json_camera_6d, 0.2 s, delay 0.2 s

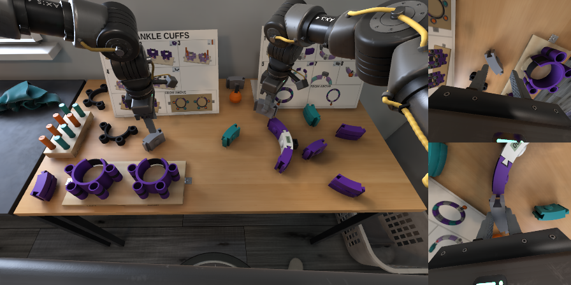R 195 -138 724, 0 58 81, -57 67 -48, 27. L -193 -63 640, 0 58 81, 14 80 -58, 47. Head 2 54. Camera 611, 0 -59 -81
{"right": {"position": [0.195, -0.138, 0.724], "rotation": [0.821, 0.462, -0.336, -0.571, 0.667, -0.479], "gripper": 0.027}, "left": {"position": [-0.193, -0.063, 0.640], "rotation": [0.990, -0.111, 0.082, 0.138, 0.804, -0.579], "gripper": 0.047}, "head": [0.037, 0.945]}

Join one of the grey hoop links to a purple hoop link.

{"right": {"position": [0.193, -0.133, 0.731], "rotation": [0.821, 0.462, -0.336, -0.571, 0.667, -0.478], "gripper": 0.000}, "left": {"position": [-0.193, -0.063, 0.640], "rotation": [0.990, -0.111, 0.082, 0.138, 0.804, -0.578], "gripper": 0.047}, "head": [0.037, 0.945]}
